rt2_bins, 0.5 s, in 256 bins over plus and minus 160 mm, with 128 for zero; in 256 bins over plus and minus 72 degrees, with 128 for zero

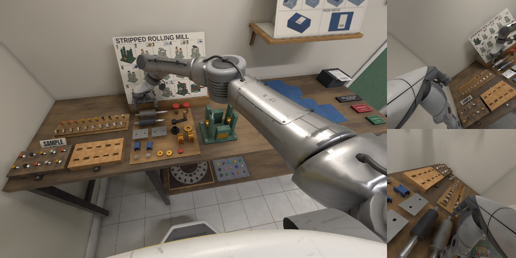R 723 144 71, -1 2 -100, -3 100 2, 59, tips 10 0 133, 16 103 136, 7 47 80, -11 43 71. L 435 517 445, 0 0 -100, -100 0 0, 104, tips 9 10 133, 25 -112 135, 6 -113 135, -11 -113 131. Base. Head -9 51. Camera 130 -8 602, 61 -10 -78, -16 -99 0

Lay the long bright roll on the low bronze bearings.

0 128 128 126 128 128 127 110 128 128 128 128 128 128 128 128 128 128 128 128 128 128 128 128 128 128 0 128 128 128 128 128 128 128 128 128 128 128 128 128 128 128 128 128
